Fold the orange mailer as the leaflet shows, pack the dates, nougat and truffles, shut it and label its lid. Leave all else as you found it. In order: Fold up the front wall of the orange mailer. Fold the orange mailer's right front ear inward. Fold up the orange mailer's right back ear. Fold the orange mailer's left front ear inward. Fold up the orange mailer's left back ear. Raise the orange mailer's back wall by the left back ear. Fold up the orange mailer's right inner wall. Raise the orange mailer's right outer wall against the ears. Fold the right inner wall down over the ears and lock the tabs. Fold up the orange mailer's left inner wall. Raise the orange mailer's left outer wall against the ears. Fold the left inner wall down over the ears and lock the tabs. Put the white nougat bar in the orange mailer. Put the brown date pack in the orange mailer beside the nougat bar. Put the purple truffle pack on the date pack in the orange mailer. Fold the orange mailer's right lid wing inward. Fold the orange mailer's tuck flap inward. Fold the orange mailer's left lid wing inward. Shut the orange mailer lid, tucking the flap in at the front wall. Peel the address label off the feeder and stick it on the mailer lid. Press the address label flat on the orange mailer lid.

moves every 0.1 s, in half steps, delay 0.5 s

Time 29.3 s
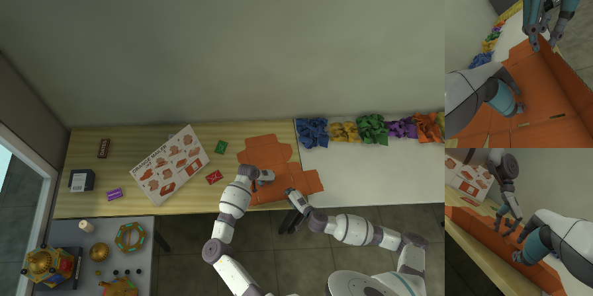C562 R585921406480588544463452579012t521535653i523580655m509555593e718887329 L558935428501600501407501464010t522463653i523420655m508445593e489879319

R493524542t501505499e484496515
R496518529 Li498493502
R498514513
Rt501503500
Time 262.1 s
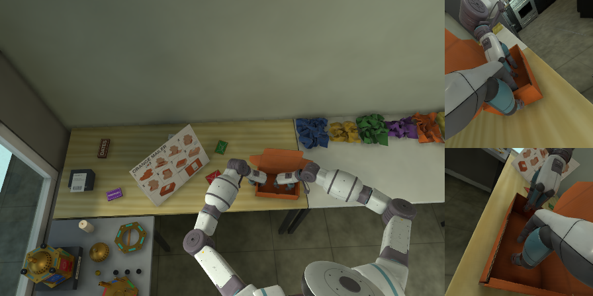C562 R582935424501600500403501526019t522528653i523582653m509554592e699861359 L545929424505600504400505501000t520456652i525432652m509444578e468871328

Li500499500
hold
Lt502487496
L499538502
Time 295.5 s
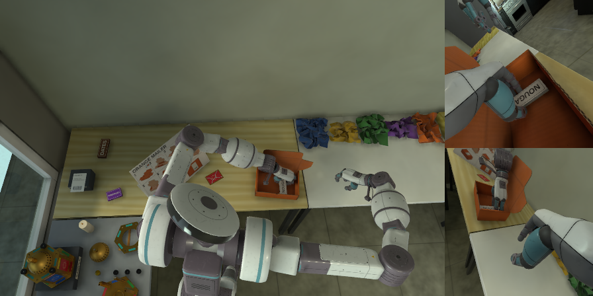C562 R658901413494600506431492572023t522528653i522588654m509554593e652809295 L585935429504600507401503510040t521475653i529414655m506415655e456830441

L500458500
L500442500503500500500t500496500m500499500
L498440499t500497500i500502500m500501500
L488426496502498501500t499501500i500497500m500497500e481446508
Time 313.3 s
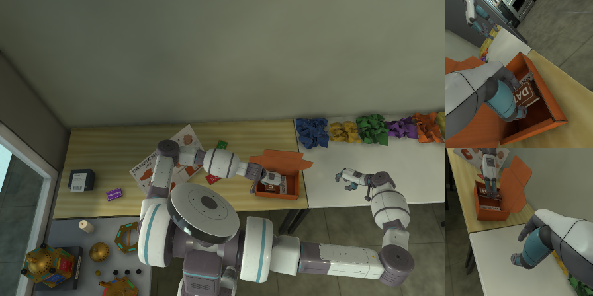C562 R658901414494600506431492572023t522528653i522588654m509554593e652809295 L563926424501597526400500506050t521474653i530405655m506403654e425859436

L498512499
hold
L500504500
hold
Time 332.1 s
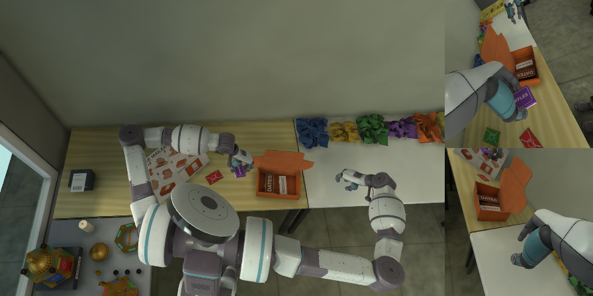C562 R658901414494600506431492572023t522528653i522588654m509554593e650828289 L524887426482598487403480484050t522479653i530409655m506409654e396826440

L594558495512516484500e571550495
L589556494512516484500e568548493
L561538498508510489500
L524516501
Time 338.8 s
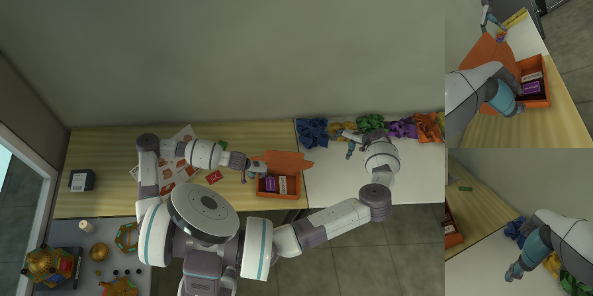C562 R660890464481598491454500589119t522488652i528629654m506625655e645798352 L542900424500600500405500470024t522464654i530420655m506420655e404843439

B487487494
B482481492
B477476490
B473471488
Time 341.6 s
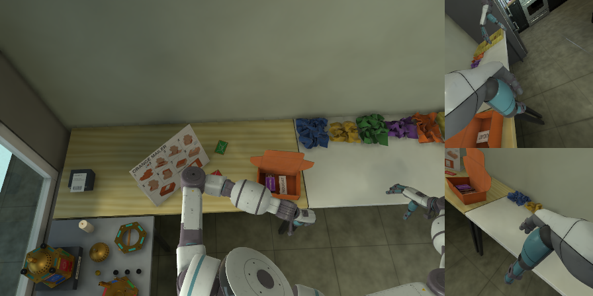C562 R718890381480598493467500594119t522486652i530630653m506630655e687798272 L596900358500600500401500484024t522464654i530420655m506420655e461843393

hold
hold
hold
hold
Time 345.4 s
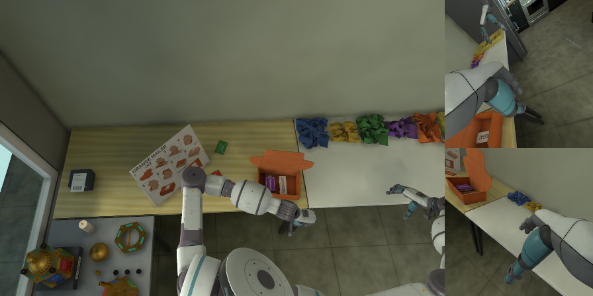C562 R718890381480598493467500594119t522486652i530630653m506630655e687798272 L596900358500600500401500484024t522464654i530420655m506420655e461843393

Rt499511500i500489500m500489500 L466504539506466495500e468514489
Rt500511500i500489500m500489500 L466504539505466496500e472512491
Rt500511500i500489500m500489500 L464504538505464496500e477514490
Rt500510500i500489500m500489500 L463506537505464496500
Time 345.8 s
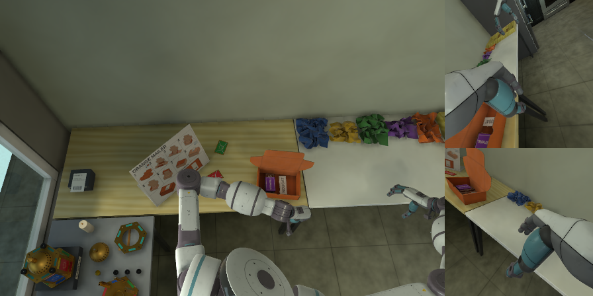C562 R718890381480598494467500594097t522501653i530616655m506620655e687798272 L589901365502600502408503462023t522464654i530421655m506420655e453848391

Rt500510500i500489500m500489500 L464504538507466498500
Rt500509500i500489500m500489500 L466504539507466498500
Rt500509500i500489500m500489500 L465506537505464496500
Rt500509500i500489500m500489500 L465506537505464496500e489514492
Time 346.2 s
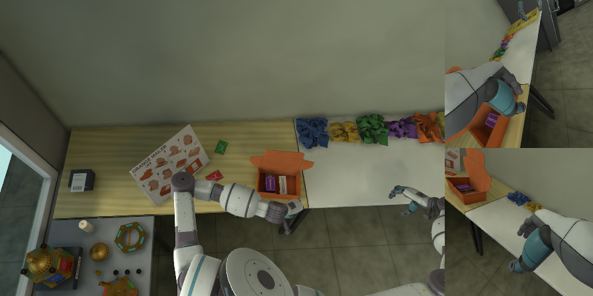C562 R718890381480598493467500594070t521514653i530602655m506606655e687798272 L582902374504600506420507440022t522463654i530421655m506420655e447851388

Rt500509500i500494500m500489500 L466504539507464498500e492510494
Rt500510500i500494500m500493500 L466504539507466498500e495512494
Rt500503500i500496500m500494500 L464506538505466496500e495514494
Rt500504500m500496500 L464506538505464496500e498514493
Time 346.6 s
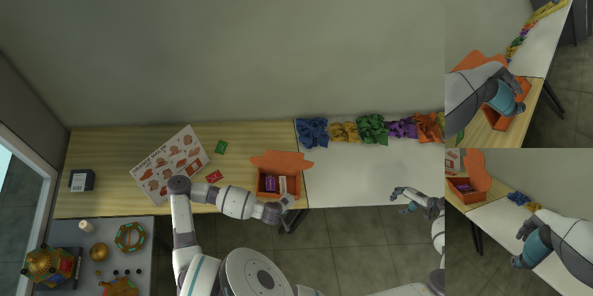C562 R718890381480598493467500594045t521525653i530588655m506592655e687798272 L574903382505599511438512422022t522463654i530421655m506420655e443855386

Rt500502499i500497499m500498499 L466504539505464496500
Rt501508498i500494499m500497499 L467506541507464498500
Rt500500499i500500499m500499500 L468516543506466499500
Rt500503500i500499500m500498500 L480540550503476500500e500516493
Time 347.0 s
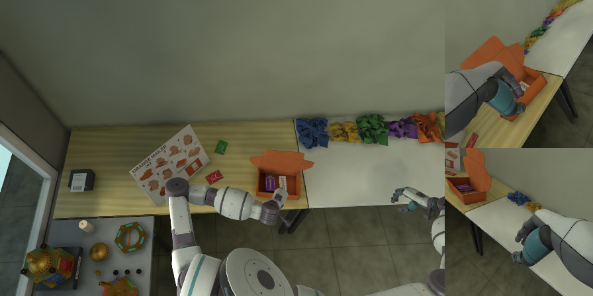C562 R718890381480598493467500594025t521535653i530579655m506581655e687798272 L567904391505599515460516410022t522463654i530421655m506420655e440858384

Rt499498501i500503501m500501500 L491560556503488500500e496516492
Ri500502501 L497546538e498512493
Rm500501500 L499518514e500506497
L502498501501500498500e500498500
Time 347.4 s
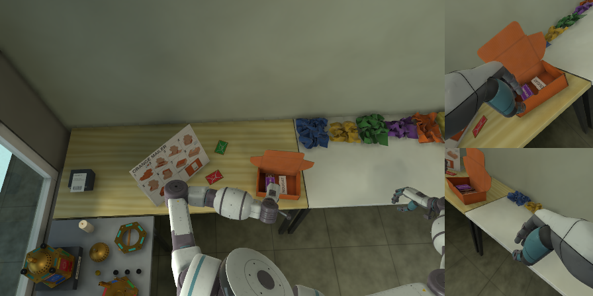C562 R718890381480598493467500594016t522540652i530575654m506578654e687798272 L560905400503598520485520403022t522463654i530421655m506420655e440861382

Rt500499500
hold
hold
hold
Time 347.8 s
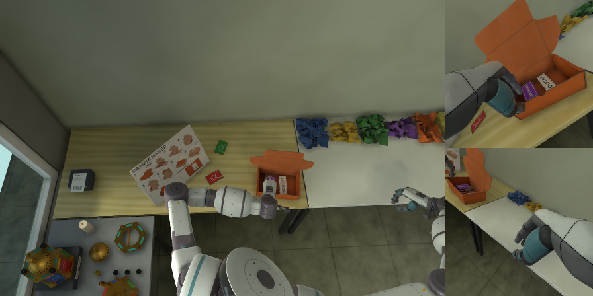C562 R718890381480598493467500594019t521538653i530578655m506579654e687798272 L559913408502598521491521403022t522463654i530421655m506420655e439863381

hold
R499500502
hold
hold
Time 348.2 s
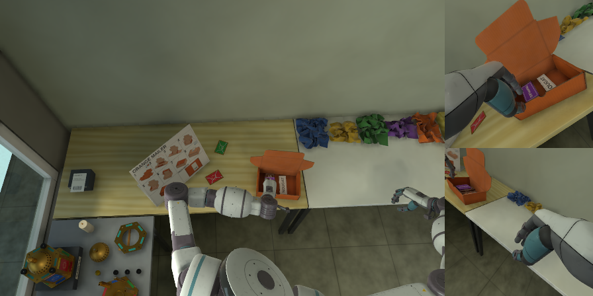C562 R718890381480598493467500594020t521538653i530578655m506579654e687798272 L559913407502598521491521403022t522463654i530421655m506420655e439863381

hold
R503500500
hold
R502498497
R504494495501502498500
R505492494
R507490490501504498500
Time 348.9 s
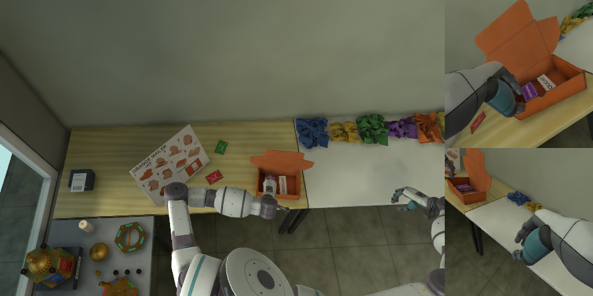C562 R718890381480598493467500594020t521538653i530578655m506579654e687798272 L559913407502598521491521403022t522463654i530421655m506420655e439863381

R508488489
R511486488501504498500e501484488
R512484487501504498500
R514482485501506498500
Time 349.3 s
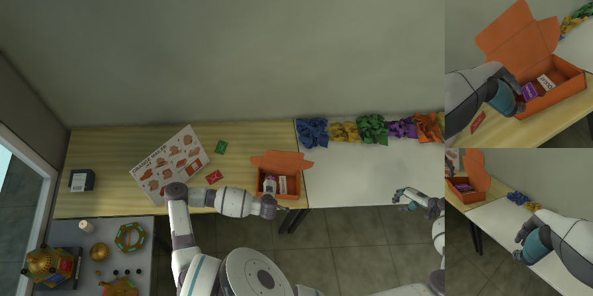C562 R719889381481598494468499595020t521538653i530578655m506579654e687798271 L559913407502598521491521403022t522463654i530421655m506420655e439863381

R513482482501506498500
R513482480501506498500e501482476
R514482478502508497500
R514480478502508497500
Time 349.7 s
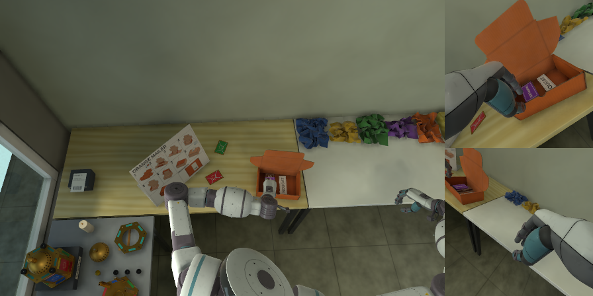C562 R721886378482598495471499596020t521538653i530578655m506579654e688795268 L559913407502598521491521403022t522463654i530421655m506420655e439863381

R512484474501508498500e503490465
R514482475503508500500e503486465
R512482474503508500500e500486463
R510486473503510500500e500490460 Le502502501
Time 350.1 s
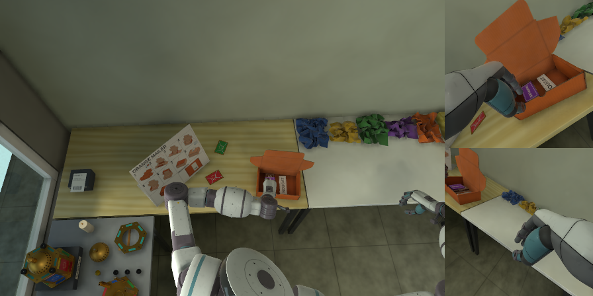C562 R724882374483599498476498597020t521538653i530578655m506579654e688792262 L559913407502598521491521403022t522463654i530421655m506420655e439863381

R508488473504510501500e500492460
R503496472504510501500e503502460 L497506498499500502500
R502484477506510502500e500500453
R498490476506508502500e500500460
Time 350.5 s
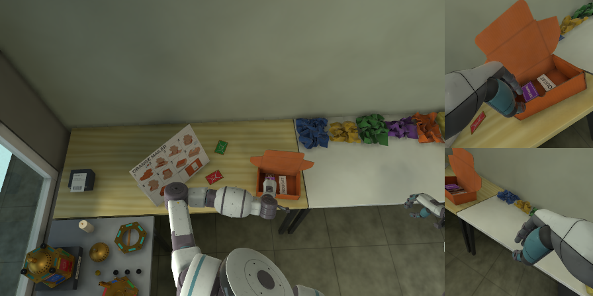C562 R727879369484599501481496598020t521538653i530578655m506579654e689790254 L559913407502598521491521403022t522463654i530421655m506420655e439863381

R496498475505508504500
R493498480505508504500
R490500483505510504500e498508459
R486504485506508505500e499510464
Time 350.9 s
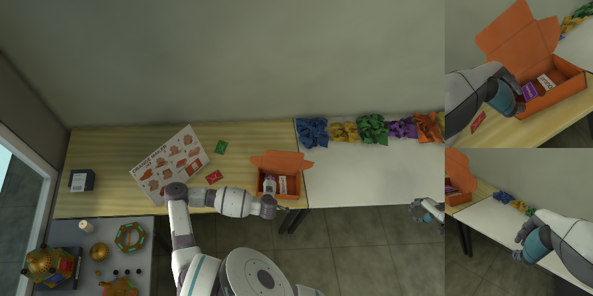C562 R728876364484599506489493599020t521538653i530578655m506579654e689789245 L558913407502598521491521403022t522463654i530421655m506420655e439863381

R481504488508508506500e499518462
R479506492508508506500e499522464
R474508495507506508500
R470504500507506508500
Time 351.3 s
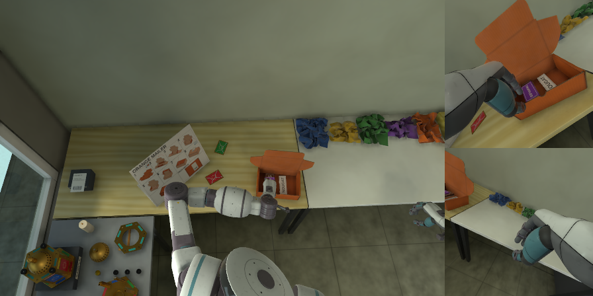C562 R727876360482598510495489599020t521538653i530578655m506579654e688791236 L558913407502598521491521403022t522463654i530421655m506420655e439863381

R468508503507504508500
R462508507510504507500
R460508510508504509500
R458504513508504509500
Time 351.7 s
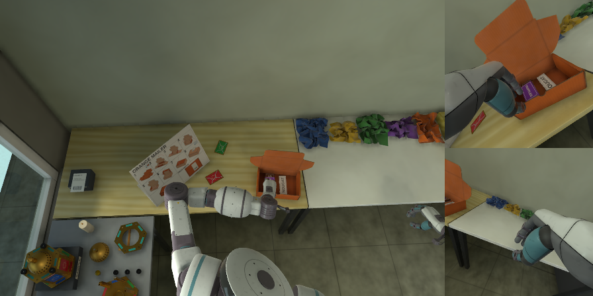C562 R722877358478596517501483599020t521538653i530578655m506579654e688795228 L558913407502598521491521403022t522463654i530421655m506420655e439863381

R458504516508502509500e499532484
R454504518508502509500e501540486
R453504520508500509500e502538487
R452502521510500507500e502532491
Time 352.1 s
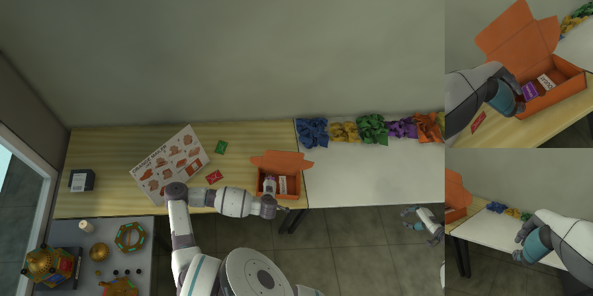C562 R715878359474594523506477597020t521538653i530578655m506579654e688800223 L558913407502598521491521403022t522463654i530421655m506420655e439863381

R450502523508500509500e502530497
R450494527508500509500
R451496526507498508500
R454494525508498506500e499528502
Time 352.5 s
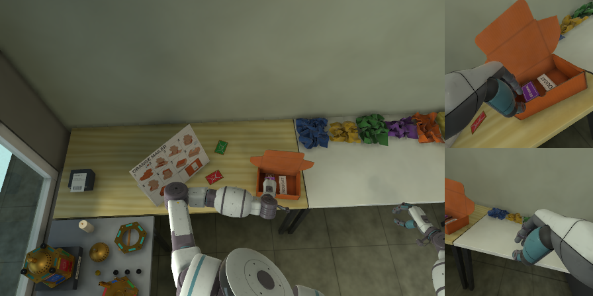C562 R705878363469590529508472596020t521538653i530578655m506579654e688807220 L559913407502598521491521403022t522463654i530421655m506420655e439862381

R454492525508498506500e499520504
R453494523507498508500e501518506 Le502508501
R455490524508498506500e499518504
R459488522508498506500e500520507 L502496501
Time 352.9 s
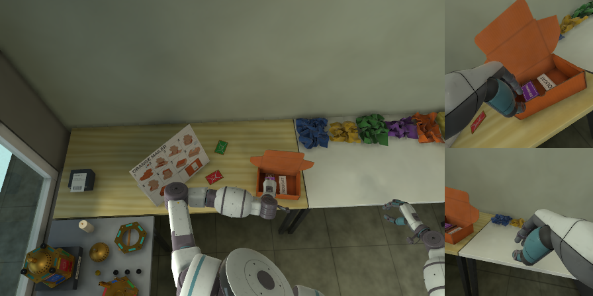C562 R695878369464587534510467594020t521538653i530578655m506579654e688814220 L558913407502598521491521403022t522463654i530421655m506420655e439863381

R461496519505498506500e500522507
R467496518504498505500e501514508
R471490516505498504500e501510506
R473494512503498502500e501510506
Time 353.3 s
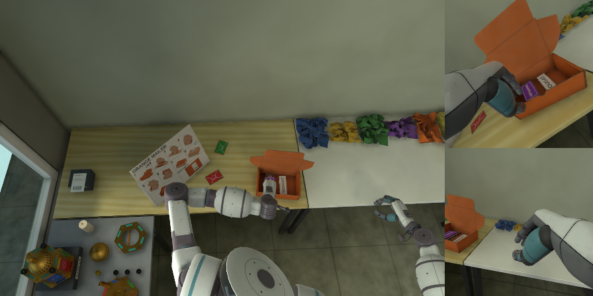C562 R685876374460583538510463592020t521538653i530578655m506579654e688817221 L558913408502598521491521403022t522463654i530421655m506420655e439863381

R477494510503498502500
R481494508
R486496505
R492498504502500501500
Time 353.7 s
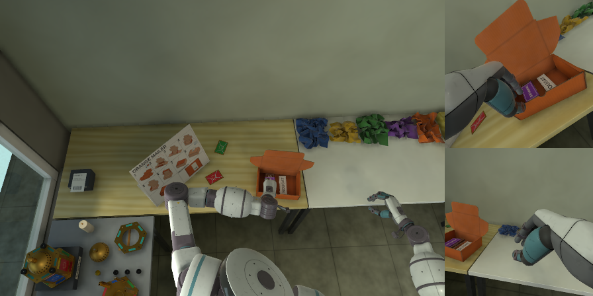C562 R678875377456580540510460591020t521538653i530578655m506579654e688821222 L559914407502598521491521403022t522463654i530421655m506420655e439864381

hold
R499500502
hold
hold
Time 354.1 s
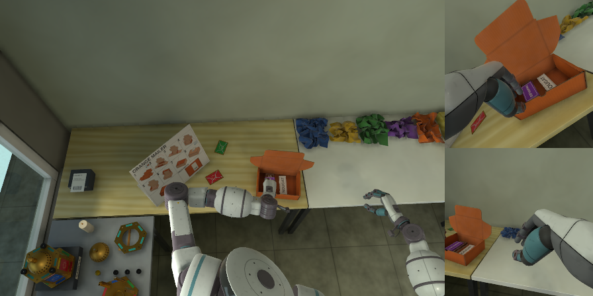C562 R674873379455579541510459591020t521538653i530578655m506579654e688822223 L558913407502598521491521403022t522463654i530421655m506420655e439864381

hold
hold
hold
R500500497
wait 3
R489508529496498502500
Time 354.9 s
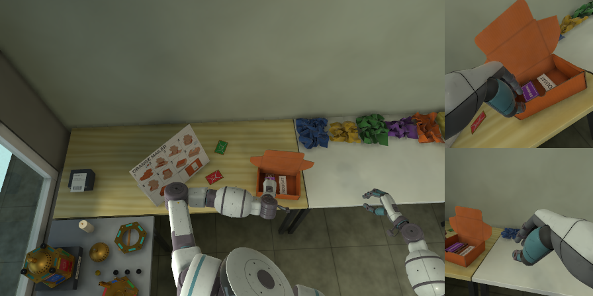C562 R673873379455579541510458590020t521538653i530578655m506579654e688823223 L558913407502598521491521403022t522463654i530421655m506420655e439864381

R476516559489498504500
R467526581485498504500
R465524591483500502500
R460528595483500502500
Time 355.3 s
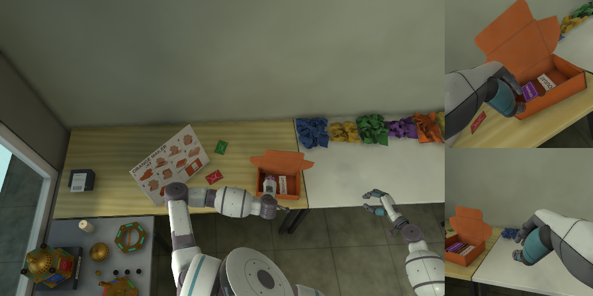C562 R673873379455579541510458590020t521538653i530578655m506579654e688822223 L558913407502598521491521403022t522463654i530421655m506420655e439864381

R458526596482500504500
R458528596482498504500
R459528599483498502500
R457530598483500502500
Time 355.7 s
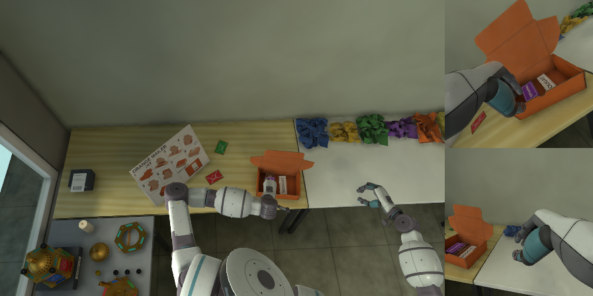C562 R667878393452581533510467594020t521537653i530578655m506579654e687838238 L559913407502598521491521403022t522463654i530421655m506420655e440864381

R458528596483500502500
R460528595483500502500
R458528596485500504500
R455528594485500504500
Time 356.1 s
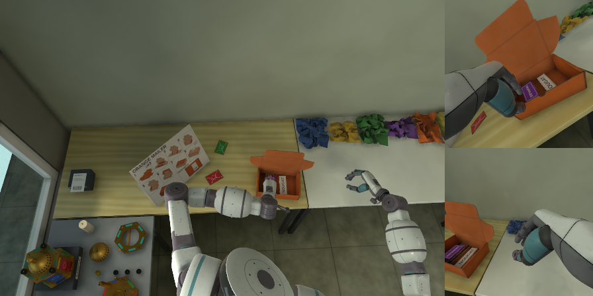C562 R658884413448583522509480598020t521537653i530578655m506579654e683850262 L558913407502598521491521403022t522463654i530421655m506420655e439864381

R448526591488500503500
R438520583492500504500e448500593
R426514572496500505500e452502574
R432508554e462504551
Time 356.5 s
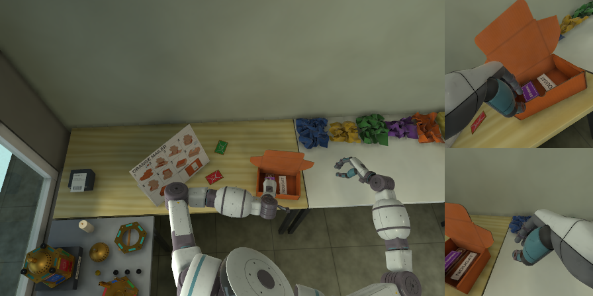C562 R650890433445583511509493599020t521537653i530578655m506579654e675855287 L558913407502598521491521403022t522463654i530421655m506420655e440864381

R460508527502502501500e479506524
hold
R502498497502500501500
hold
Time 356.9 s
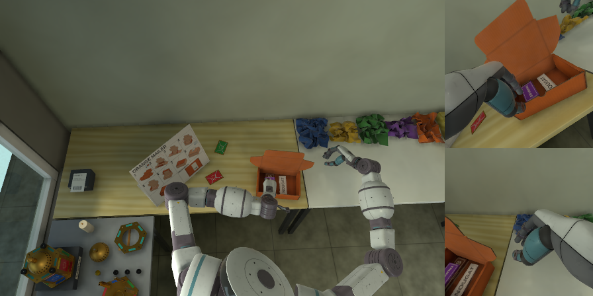C562 R637894450442581505509501600020t521537653i530578655m506579654e664856308 L559913408502598521491521403022t522463654i530421655m506420655e439863381

hold
R485512494500500503500 L501514496
R468524486500500507500 L502528487
R462532481500500510500 L502538487
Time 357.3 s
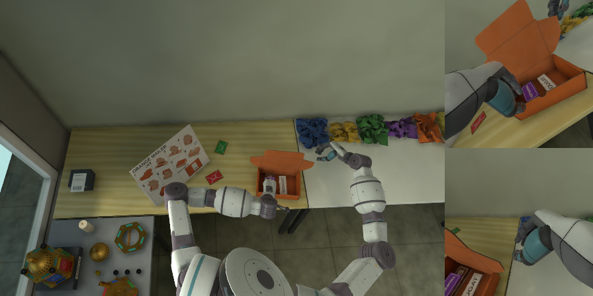C562 R632894454441581505509500600020t521537653i530578655m506579654e661857311 L559913407502598521491521403022t522463654i530421655m506420655e439863381

R468524483503500510500 L502534494
R478516489501500506500 L500534497e501510496
L500530497
L500514500
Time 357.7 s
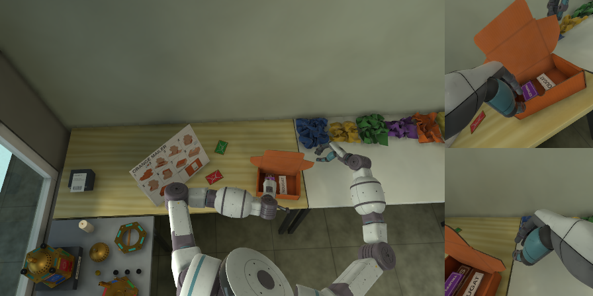C562 R628897452439579505509500600020t521537653i530578655m506579654e661859310 L559917406502598520491520403022t522463654i530421655m506420655e440865380

L500506500
hold
hold
Lt500497500i500502500m500502500
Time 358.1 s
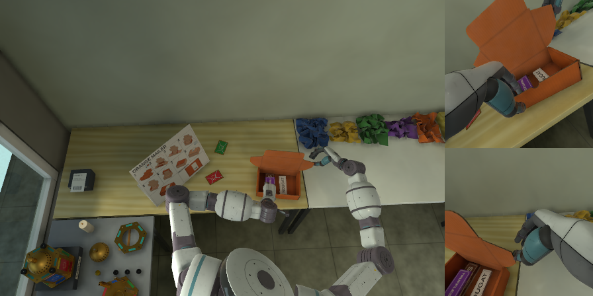C562 R624900450436577506509500600020t521538653i530578655m506579654e661863307 L559923405502598521491521403022t522463654i530421655m506420655e440868379

Lt500494500i500505500m500506500
Li500505500
Lt500494500i500501500m500500499
Lt500495500
Lt499495500i500498500
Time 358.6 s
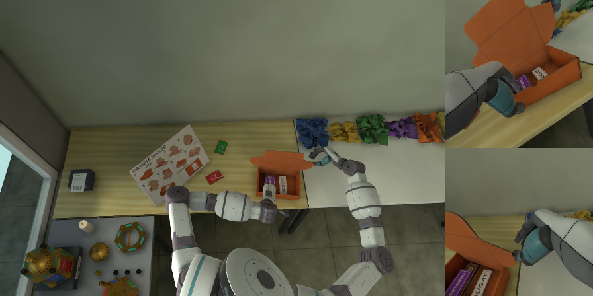C562 R624900450436577505509500600020t521538653i530578655m506579654e661863307 L559924405502598521491521403022t522463654i530421655m506421655e440868379

Lt499495500
Lt500495500
Lt500497499i500504499m500501500
Lt501488496i500510498m500505499
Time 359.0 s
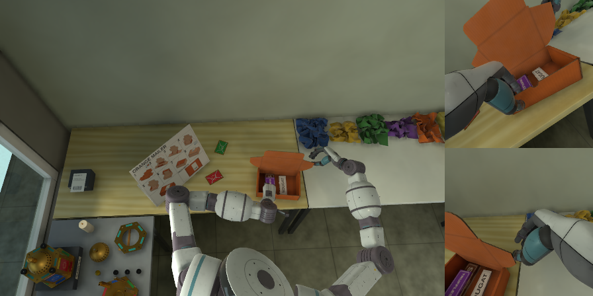C562 R624900450436577505509500600020t521538653i530578655m506579654e661863307 L559924405502598521491521403012t522456654i530424655m506423654e440868379

Lt500498500i500503500m500502500
Li500498501m500504501
Lt500501500i500502499m500499500
Lt501489495i500510496m500503498
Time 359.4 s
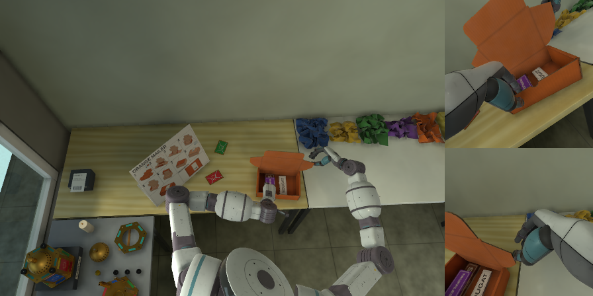C562 R624900450436577505509500600020t521538653i530578655m506579654e661863307 L559924405502598521491521403007t521450654i530423655m506422654e440868379

Lt503478490i499517494m500507496
Lt503474488i499519493m501508497
Lt503476489
hold
Lm500507497
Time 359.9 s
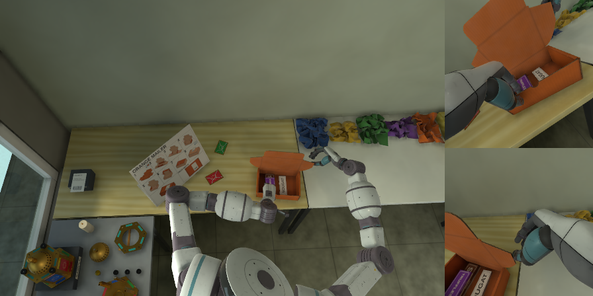C562 R624900450436577505509500600020t521538653i530578655m506579654e661863307 L559924405502598521491521403000t522447652i530427654m506425654e440868379

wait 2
R496500482500500503500t500497500i500503500m500503500 L500506500
R492500467t500498500i500502500m500502500 L500512500
R493502462500500503500t500494500i500505500m500505500 L498514499
R492502467501500506500t501492500i500506500m500506500
R492504474t501491501
R488502479499500504500t501494501i500501500m500501500
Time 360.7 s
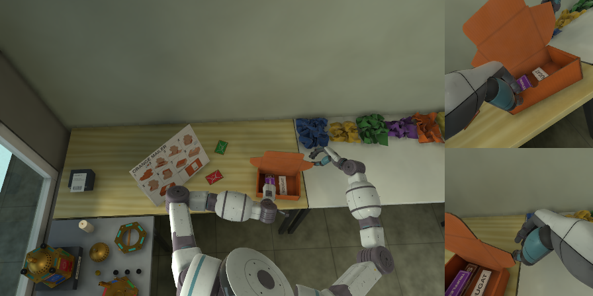C562 R624900450436576505509500600021t521538653i530578655m506579654e661863306 L559924405502598521491521403000t521446652i529429654m506427653e440868379

R486500482499500504500t501492501i500502500m500502500
R484500481499500504500t501489500i500506500m500505500e510500480
R482498484501500506500t502488500e509498484
R480500487t502493500i500501500m500501500e505502486
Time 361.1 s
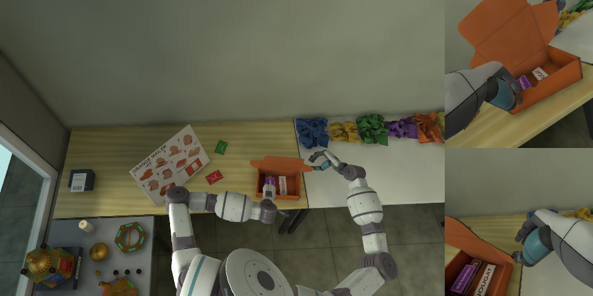C562 R622900442434575506509500600031t521533653i530584655m506585654e664865299 L559924405502598521491521403000t521445652i529428654m506427653e440869378

R476504489499500504500t502493500i500501500m500502500
R475502494499500504500t503490500i500505500m500505500
R474502498
R473500500500500503500t502499501i500499500m500499500
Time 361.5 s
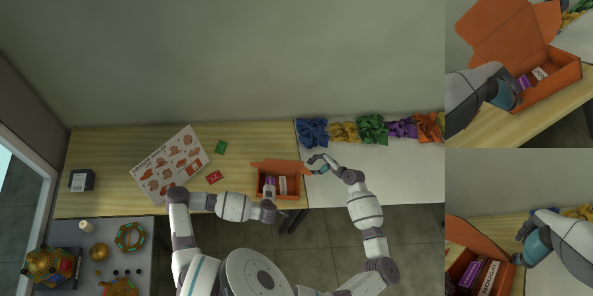C562 R619900438432573506509500600042t520527653i530589655m506589654e666865295 L559924405502598521491521403000t521445652i529428654m506427653e440869378

R473502500499500504500t500504500m500499500 L500512500
R473500502501500506500t501515499i500490498m500496499
R474502505t501525496i500485497m500493498
R475502506500500503500t502526495i500485496m500491498
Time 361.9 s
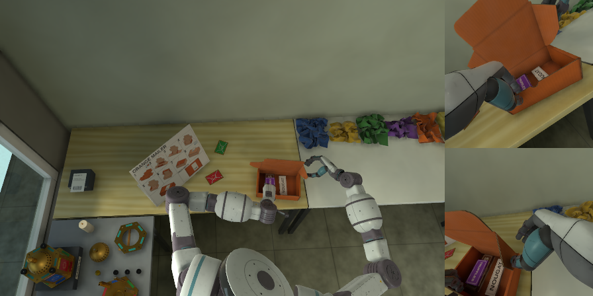C562 R614900436430571506509500600053t521519653i530593655m506593654e666867294 L559924405502598521491521403000t521445652i529428654m506427653e440869378

R478502506499500504500t502521495i500487497m500493499
R481502508t503514496i500490497m500495499
R484502508500500503500t503514496i500487497m500492499
R486500509500500503500t502511497
